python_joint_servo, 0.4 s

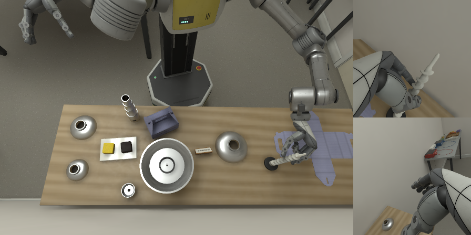R joints 114 34 69 139 -71 -108 -36, 280 -554 372, 81 -4 -58, -5 -100 -1, 104, tips 9 -10 133, 25 112 135, 7 113 135, -11 113 131. L joints 53 48 -37 84 -140 44 -80, 826 164 141, 49 -70 -53, -82 -57 0, 13, tips 15 -29 134, 17 -70 136, 7 -47 80, -11 -43 71. Torso joints 602. Camera 819 -304 845, -34 13 -93, 27 96 4
right.servo_j([1.994, 0.599, 1.209, 2.432, -1.245, -1.876, -0.627])
right.gripper.move(0.104)
right.move_thumb(0.009, -0.010, 0.133)
right.move_index(0.025, 0.112, 0.135)
right.move_middle(0.007, 0.113, 0.135)
right.move_ring(-0.011, 0.113, 0.131)
left.servo_j([0.932, 0.839, -0.645, 1.457, -2.450, 0.770, -1.402])
left.gripper.move(0.013)
left.move_thumb(0.015, -0.029, 0.134)
left.move_index(0.017, -0.070, 0.136)
left.move_middle(0.007, -0.047, 0.080)
left.move_ring(-0.011, -0.043, 0.071)
torso.move(0.602)

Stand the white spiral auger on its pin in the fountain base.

left.gripper.move(0.000)
left.move_thumb(0.015, -0.033, 0.134)
left.move_index(0.017, -0.063, 0.136)
left.move_ring(-0.011, -0.044, 0.071)
